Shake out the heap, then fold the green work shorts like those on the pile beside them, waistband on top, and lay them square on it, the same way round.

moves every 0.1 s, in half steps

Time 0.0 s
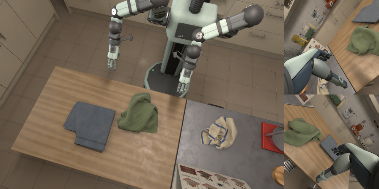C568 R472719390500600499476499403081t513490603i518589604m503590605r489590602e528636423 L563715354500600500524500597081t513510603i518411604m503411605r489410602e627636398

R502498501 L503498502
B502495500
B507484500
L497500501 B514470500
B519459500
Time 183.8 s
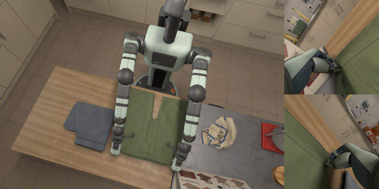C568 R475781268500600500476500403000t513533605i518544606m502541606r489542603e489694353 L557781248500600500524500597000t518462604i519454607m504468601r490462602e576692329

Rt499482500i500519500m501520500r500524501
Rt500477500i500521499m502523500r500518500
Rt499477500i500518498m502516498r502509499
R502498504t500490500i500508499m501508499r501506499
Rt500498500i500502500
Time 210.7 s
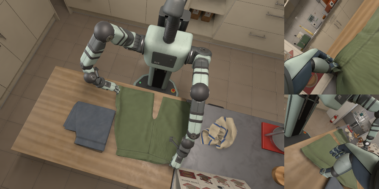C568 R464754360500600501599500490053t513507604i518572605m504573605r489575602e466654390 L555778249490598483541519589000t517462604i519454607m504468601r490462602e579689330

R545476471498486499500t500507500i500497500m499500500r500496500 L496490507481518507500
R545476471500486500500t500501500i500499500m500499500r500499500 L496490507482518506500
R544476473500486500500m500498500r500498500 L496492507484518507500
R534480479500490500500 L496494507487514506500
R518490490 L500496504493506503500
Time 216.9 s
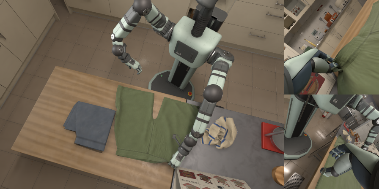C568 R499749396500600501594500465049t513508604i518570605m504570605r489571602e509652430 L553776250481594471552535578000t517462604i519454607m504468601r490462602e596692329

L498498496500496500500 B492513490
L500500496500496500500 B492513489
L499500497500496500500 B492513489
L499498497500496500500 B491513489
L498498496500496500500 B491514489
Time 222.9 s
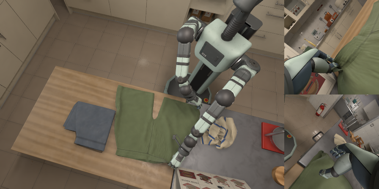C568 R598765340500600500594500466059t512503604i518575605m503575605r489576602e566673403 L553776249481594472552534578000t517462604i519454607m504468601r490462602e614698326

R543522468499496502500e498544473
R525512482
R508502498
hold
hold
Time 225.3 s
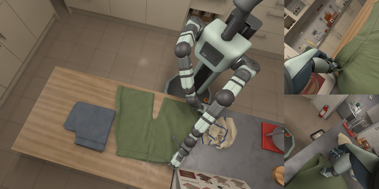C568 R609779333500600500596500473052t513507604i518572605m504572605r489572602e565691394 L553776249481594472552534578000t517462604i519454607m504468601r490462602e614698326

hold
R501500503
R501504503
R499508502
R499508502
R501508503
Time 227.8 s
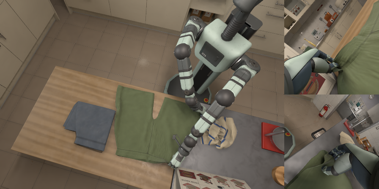C568 R609783333500600500596500473041t513514604i518566605m504568605r489567602e566694393 L553776249481594472552534578000t517462604i519454607m504468601r490462602e614698326

Rt501516498i500491499m500496500r500495500
Rt502529492i500484496m500492498r500496500
R501502503t504539484i499477494m500488497r500496500
Rt504531484i499480493m500487496r500494500
R502500504t502513494i500490497m500492499r500493500
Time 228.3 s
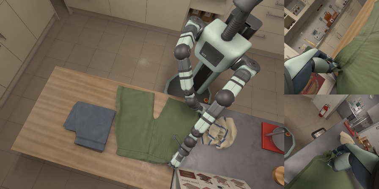C568 R609784333500600500596500473000t514541597i517552603m504556603r489560602e565694393 L553776249481594472552534578000t517462604i519454607m504468601r490462602e614698326

R502502504t501504500i500492498r500493500
Rt500497503i500495500m500499501r500494500
R501502503t500494504i500497500m500499501r500495500
Rt500493504i500498500r500496500
R498504503t500493503
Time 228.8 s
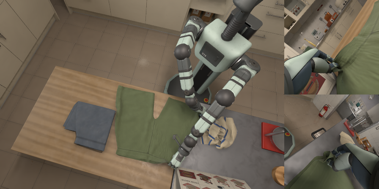C568 R609784333500600500596500473004t513537601i517551604m503555604r489552603e566695392 L553776249481594472552534578000t517462604i519454607m504468601r490462602e614698326

Rt500494502i500499500
Rt500493503i500501501m500500501r500501500
Rt500492503m500499501
Ri500502501m500501501r500500499
R498504503t501505499i500495499m500497499r500497499
R498504503t502514495i500490497m500495498
R498502503t503522489i500485494m500492497r500497500
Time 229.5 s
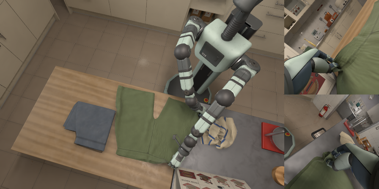C568 R609783333500600500596500473002t513536602i518549605m503552604r489550602e565695393 L553776249481594472552534578000t517462604i519454607m504468601r490462602e614698326

Rt505531479i499479489m500488495r500497500
Rt506531479i499479489
Ri498479489m501488495
Ri499478489
Rt506530479m502487495r500498500
Ri499477488m501486494r500497500
hold
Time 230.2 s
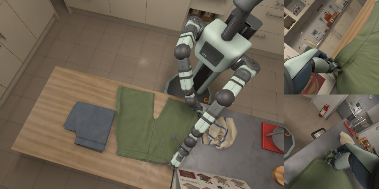C568 R609783333500600500596500473000t512539601i517549605m503553605r489547603e565694393 L553776249481594472552534578000t517462604i519454607m504468601r490462602e614698326

hold
R500504504i499476488
R497496505 L500494504
R491474506 L495486504
R484454507t507531479m501486494 L492480505
R480444509t506531478 L491476506
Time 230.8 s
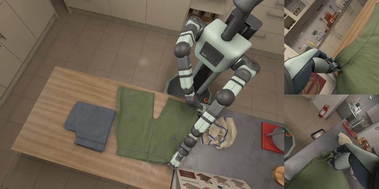C568 R607778334500600500596500473000t512540601i518548605m502551605r489546602e564690394 L552774250481594472552534578000t517462604i519454607m504468601r490462602e613697327

R480442509i498476487m502486494r501498500 L491476506
R480442509 L492476505
R478446510 L491478504498500499500
R472448511500504500500t506529479 L488478504496500495500
R468448514500506500500 L487478506495498492500
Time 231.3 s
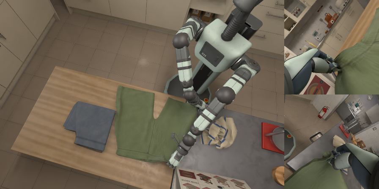C568 R601763336500600500596500472000t513541600i519548605m504550605r490545603e561680401 L550768250482594471553534578000t517462604i519454607m504468601r490462602e612694329

R466450514500508500500 L486478508494498491500
R464452513500508500500i497475487 L487478506492498490500
R462452512500508500500 L485478505492498490500
R463452515500506500500 L487480506494498491500
R463452515500506500500r500499500 L487480506494498491500
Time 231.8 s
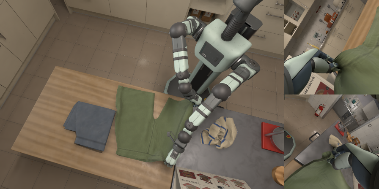C568 R591750339500600500594500465000t513541601i519548605m504550605r490545603e556672410 L546763251491593465554534577000t517462604i519454607m504468601r490462602e609694333

R464450513500508500500t506530478m500487493 L487478506495500490500
R464452513500508500500 L487478506495500490500
R468458514500506500500 L490480505494498491500
R483476508 L494490506
hold
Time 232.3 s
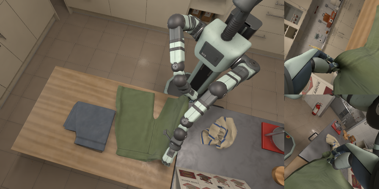C568 R582739342500600500592500460000t513541601i519548605m504550605r490544603e553667417 L542759252499592461556533576000t517462604i519454607m504468601r490462602e606696336

hold
hold
R501498503
hold
L502494504
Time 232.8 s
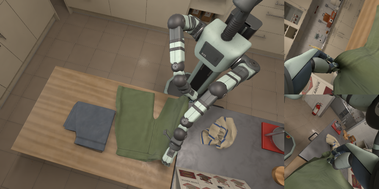C568 R582739341500600500592500460000t513541601i519548605m504550605r490544603e554667417 L543759252499592461556533576000t517462604i519454607m504468601r490462602e606696336

hold
hold
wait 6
B500499501
B503494503
B506486506
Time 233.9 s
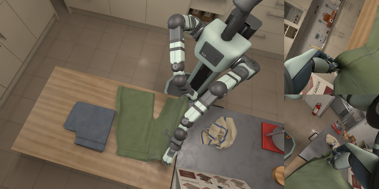C568 R582739341500600500592500460000t513541601i519548605m504550605r490544603e553667417 L543758252499592461555533576000t517462604i519454607m504468601r490462602e605696336

L497498505 B510477510
B513469514
B516461517
B518455520
B521450523
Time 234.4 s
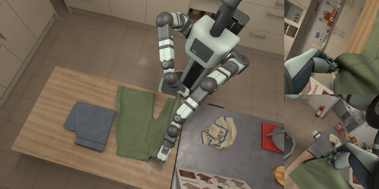C568 R568739347500600500594500465000t513541601i519548605m504550605r490544603e535667421 L535759255501592461551533579000t518462604i519454607m504468601r490462602e592696343

B523446525
B525443526
B526440527
B527438528
B527437529
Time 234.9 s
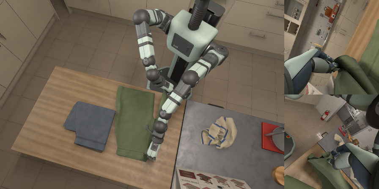C568 R545739354500600500597500475000t513541601i519548605m504550605r490544603e505667424 L521759260505592461543533584000t518462604i519454607m504468601r490462602e569696353

B526439528
B526441527
B525443526
Lt502463472 B522448524
B520453522
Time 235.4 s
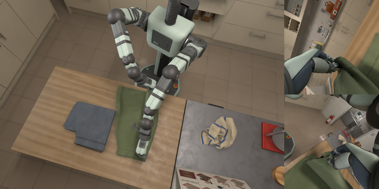C568 R521739359500600500599500485000t513541601i519548605m504550605r490544603e474667424 L507759262509592462534533588000t518462604i519454607m504468601r490462602e546696360

B517459519
B514465516
B511473512
B508481509
B505489505
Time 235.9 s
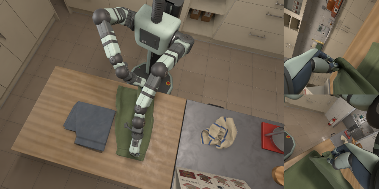C568 R508739361501600500600499491000t513541601i519548605m504550605r490544603e457667423 L499758264512592462529533590000t518462604i519454607m504468601r490462602e533695363

hold
hold
hold
hold
hold
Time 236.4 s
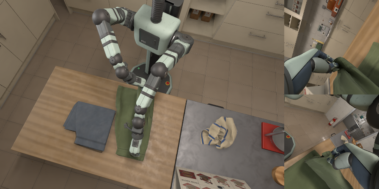C568 R508739360500600500600500491000t513541601i519548605m504550605r490544603e457667423 L499758263511592462528533590000t518461603i519454607m504468601r490462602e532696363

hold
hold
hold
hold
hold
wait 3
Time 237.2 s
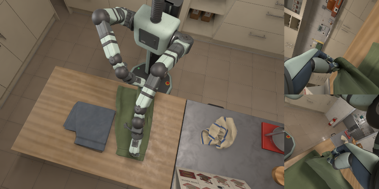C568 R508739360500600500600500491000t513541601i519548605m504550605r490544603e456667423 L499759263511592462529533590000t518461603i519454607m504468601r490462602e532696363

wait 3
L501498505
R503498507 L503498507 B502499500
R506498509 L506498509 B504498500
R508498510 L508498510 B505498501
R510500511 L510498511 B507497501
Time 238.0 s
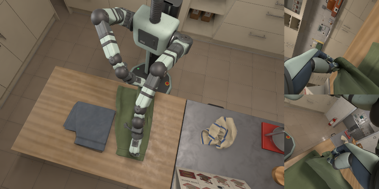C568 R508739361500600500600500491000t513541601i519548605m504550605r490544603e456667422 L499759263512592462528533590000t518461603i519454607m504468601r490462602e531694363

R515500514 L514498516 B509496501
R516498517 L516498517 B510495501
R516498519 L515498518 B511495501
R517498518500502500500 L516496519 B511495501
R521498520 L518498520500502500500 B512494501
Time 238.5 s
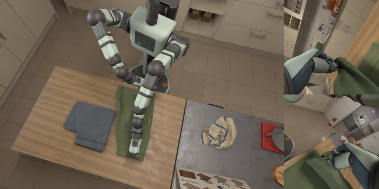C568 R508739361500600500600500491000t513541601i519548605m504550605r490544603e452665420 L499759264512592462528534590000t518461603i519454607m504468601r490462602e527688361

R523498521 L521498520 B514494502
R523498521 L521498520 B514494502
R523500521 L521500520 B514493502
R524498522 L521498522 B514493502
R521496522 L520496524 B514494501
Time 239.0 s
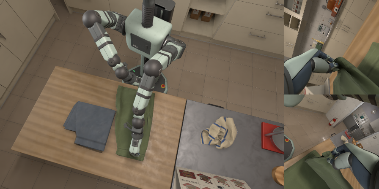C568 R508739361500600500600500492000t513541601i519548605m504550605r490544603e447663415 L499759264512592462529534590000t518461603i519454607m504468601r490462602e523681358

R521498522500502500500 L521496522 B514494501
R523500521 L521498520 B514494502
R522500518 L519498519 B513494502
R519498519 L517498518500502500500 B512494501
R517496518 L516498517 B511495501
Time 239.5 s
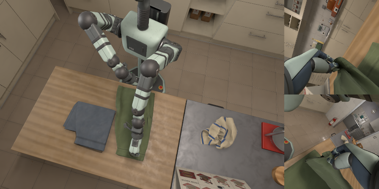C568 R507739360500600500600500491000t513541601i519548605m504550605r490544603e443661411 L499759264512592462529533590000t518461603i519454607m504468601r490462602e518676355

R516498517 L513496517 B509495501
R513500513 L512498514 B508496501
R511498513 L512498512 B507497501
R508498510 L506498509 B505498500
R506498506 L506498506 B504498500
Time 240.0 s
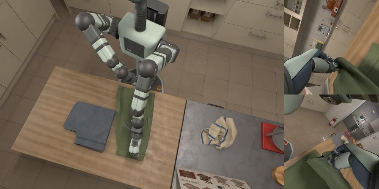C568 R507739360500600501600500492000t513541601i519548605m504550605r490544603e440660409 L499759264512592462529533590000t518461603i519454607m504468601r490462602e516674353

R503498507
R501498505
L500498504
hold
hold
hold
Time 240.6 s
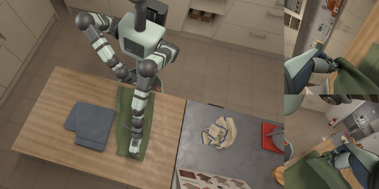C568 R507739361500600501600500492000t513541601i519548605m504550605r490544603e440660409 L499758264512592462529533590000t518461603i519454607m504468601r490462602e515674353

hold
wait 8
R497500505 L498498503
R479514508 L488504504501494494500i495532481
R460528511 L479512504502490485500
R451534512 L472516504501488482500
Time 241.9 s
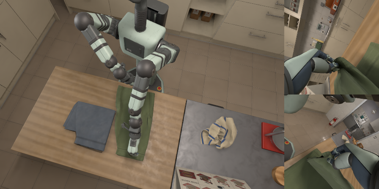C568 R503743362500600500600500492000t513541601i519548605m504550605r490544603e437660409 L497760264518591464527531591000t518461603i519454607m504468601r490462602e512676354

R452534513 L473516507503488483500
R455534512 L475516506502488485500e471540498
R457534513 L476516504502486485500e478544494
R457534513 L477516503503486483500e477550495
R459536513 L476516504501488482500e475554499
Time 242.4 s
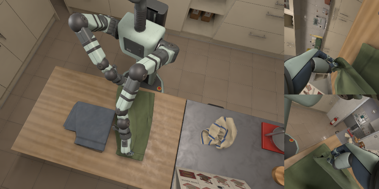C568 R490753364500600500600500492000t513541601i519548605m504550605r490544603e430663410 L490765265536588470520524595000t518461603i519453607m504468601r490462602e504687354

R463536510 L480516506501492487500e479550496
R469538509 L484516504502494489500e485546498
R476540509 L489516503501496491500e487546494
R479540508 L488518504502496492500e491546495
R477540507500498500500 L488518504502496492500
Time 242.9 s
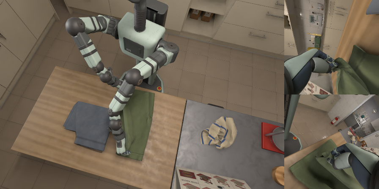C568 R482764366500600500600500492000t513541601i519548605m504550605r490544603e426668408 L486770266547585474516521597000t518461603i519453607m504468601r490462602e499698354

R477540507 L488518504501496491500
R479540508 L488516504501494491500
R479540508 L488516504501494491500
R479540508 L491516504501496491500
R480538506 L490516505501496494500
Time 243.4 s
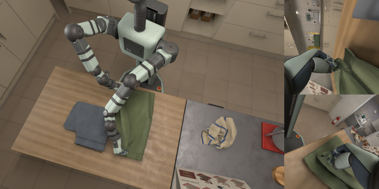C568 R476775368501600500600499493000t513541601i519548605m504550605r490544603e423674404 L483775267555581478513518598000t518461603i519453607m504469601r490462602e496714355

R488522504499500502500 L491510506
R498506503 L499502506501500498500
hold
hold
hold
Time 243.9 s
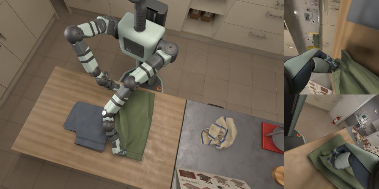C568 R474778368500600500600500493000t513541601i519548605m504550605r490544603e422676403 L481777267556580479512517598000t518461603i519453607m504469601r490462602e496719356

hold
L506498501
R502498501 L509498501
hold
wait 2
R496500500499500486500 L501496505
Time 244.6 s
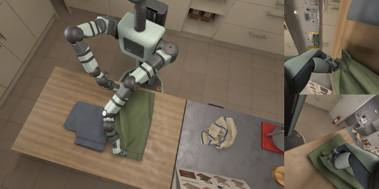C568 R474778368500600500600500493000t513541601i519548605m504550605r490544603e422676403 L482777267556580479512517598000t518461603i519453607m504469601r490462602e496719355

R490500501499500471500 L500496507
R487500502497500466500 L499498509
R487500502497500466500 L499498509
R488500500496500467500 L499496509
R490500501497500470500
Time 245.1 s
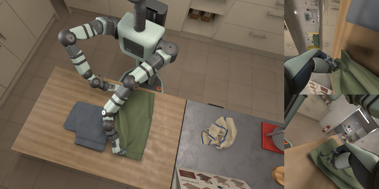C568 R472778368530596498595470493000t513541601i519548605m504550605r490544603e408688408 L481777268556580479512517598000t518461603i519453607m504469601r490462602e495718356

R495500501498500480500 L503498507
hold
hold
R502498501
hold
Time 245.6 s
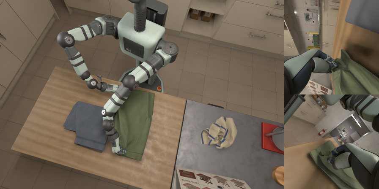C568 R471778368538593497592462494000t513542601i519548605m504550605r490544603e405693409 L481777268556580479512517598000t518461603i519453607m504469601r490462602e495718356

hold
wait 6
Rt506529479 Lt501465474i495531483m501504497r500499500
Rt503517489i498485492m499493496r499504500 Lt499477486i497521490m500495501r499493501
Rt501494501i498501498m499503499r499510500 Lt496502498i499499498m499485503r499484501
Rt500478504i499511500m499510500r500513499 Lt494520501i499489498m499475504r500482500
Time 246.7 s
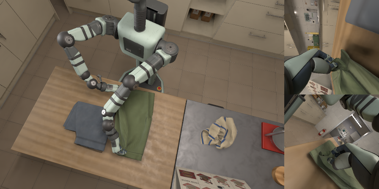C568 R471778368538593497592462494000t512540600i519550604m503552605r489550603e405693409 L481777268556580479512517598000t518461602i519450607m504463601r489452603e495718356

Rt500474504i498513500m500511500r501509499 Lt494523501i499486498m499476504r500483500
Rt500478503i499511501r500508499 Lt494524502i499487498m500478503r501490499
Rt500491501i499504501m500503501r500505500 Lt498510501i500494500m500490501
Rt500499500 Lt500502500i500499500m500496500
R501496503t500501500r500502500 L502494504i500501501r500499500
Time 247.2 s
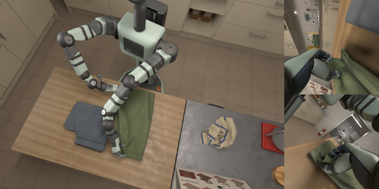C568 R471778368538593497592462494032t513517604i517561606m503561606r489561602e405693409 L481777268556580479512517598033t512484604i518438605m503438605r490439602e495718356

R492482505t500499500i500502500m500502500r500503500 L497480505t501500500i500499500m500499500r500497500
R484470507 L492468509t500501500
R482466506 L494464513i500499500
R484468504 L504462512499500502500t500502500i500498500m500498500r500498500
R486470501501502505500t500496500i500504500m500504500r500504500 L518462513501502510500t500505500i500495500m500494500r500495500
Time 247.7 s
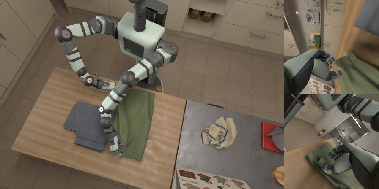C568 R466771369537593497593463493035t513516604i517563606m503563606r489563602e403687414 L479769271555580479512517598036t513485604i518436605m503437605r490436602e494710358

R490470497502502513500t500493500i500507500m500507500r500507500 L527462517504506516500t500509500i500492500m500491500r500492500e532392486
R494470494502504515500t500490500i500510500m500510500r500510500 L532460524505510519500t500511500i500490500m500489500r500489500e547388484
R494472494502504513500t500490500i500509500m500509500r500510500 L536462526504510521500i500492500
R492472493502504513500 L537462527504510521500
R492474493502504513500r500503500e511476509 L536464526505510519500
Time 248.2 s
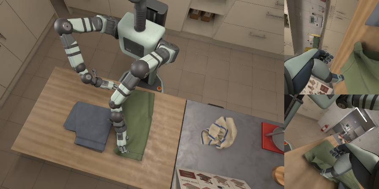C568 R463763367525597497596475489059t512504605i517575606m503575606r489576602e406678417 L487758276538590477519517597059t513496604i518425605m503425605r490424602e507680355

R494474494501504514500e511476509 L536464526505510519500
R494474494501504514500 L537464525505508519500
R494472494502502513500 L537464525505508519500
R492472493502504513500 L537464525505510519500
R492474493502504513500 L537462525505510519500
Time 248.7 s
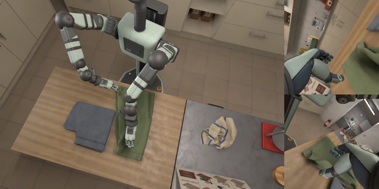C568 R460756365513599498598487485060t513503605i517575606m503575606r489576602e410670420 L496748283518596478525517595059t513497604i518425605m503425605r490424602e526662357

R493476496502504513500 L533466522504508516500
R497486498 L519480514
R500496500 L506494506501502503500
L497500501
hold
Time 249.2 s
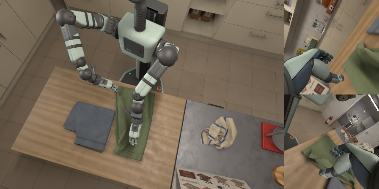C568 R459754364508600499598492484060t513503605i517575606m503575606r489576602e413667421 L499745285512597479527517595059t513497604i518425605m503425605r490424602e536657359

hold
hold
R502498504
R502498504 L499498502
L499498502
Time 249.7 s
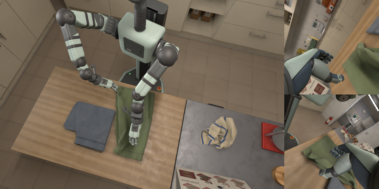C568 R460754364508600499598492484060t513503605i517575606m503575606r489576602e413666421 L499745285512597479527517595059t513497604i518425605m503425605r490424602e536657359

hold
hold
L497518520503492502500t500501500i500499500m500499500r500499500
L493538538509486505500t500505500i500495500m500495500r500495500
L491544546509484508500t500508500i500492500m500492500r500492500
L491544546508484507500t500510500i500490500m500490500r500490500
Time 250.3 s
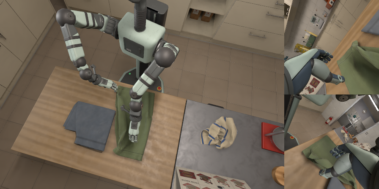C568 R460754364508600499598491484060t513503605i517575606m503575606r489576602e413666421 L498751291510598485518513597068t513501604i518420605m503420605r490420602e533658358

L495544544509484505500t500510499m500490500r500490500
L493544542510484506500i500495499
L492542540508484507500
L493540538508486507500
L495536532506490506500
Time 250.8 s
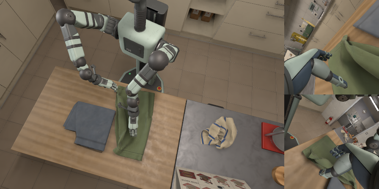C568 R460754364508600499598491484060t513503605i517575606m503575606r489576602e413666421 L495764303506600494503506600081t513510603i518412605m503411605r490410602e527663356

L498532527505492503500
L499530521505494503500
L499528518504494505500
L497528517502494504500
L499528518502496504500
